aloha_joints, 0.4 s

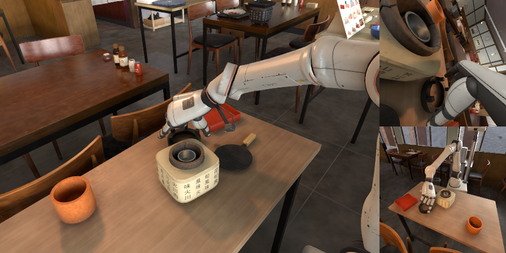R joints 27 7 111 40 36 -117, 642 -210 42, 28 -35 -90, 81 59 2, 100, tips 21 -15 175, 21 149 176, 9 62 105, -14 57 94, -30 56 85. Torso joints 306. Camera 217 389 585, 46 -68 -57, -84 -54 -3
[0.479, 0.130, 1.930, 0.695, 0.633, -2.051, 0.73, 0.021, -0.015, 0.175, 0.021, 0.149, 0.176, 0.009, 0.062, 0.105, -0.014, 0.057, 0.094, -0.030, 0.056, 0.085, 0.306]

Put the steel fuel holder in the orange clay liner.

[0.463, 0.019, 1.890, 0.498, 0.786, -1.914, 0.57, 0.021, 0.002, 0.177, 0.021, 0.137, 0.178, 0.009, 0.063, 0.104, -0.014, 0.057, 0.094, -0.030, 0.056, 0.084, 0.306]
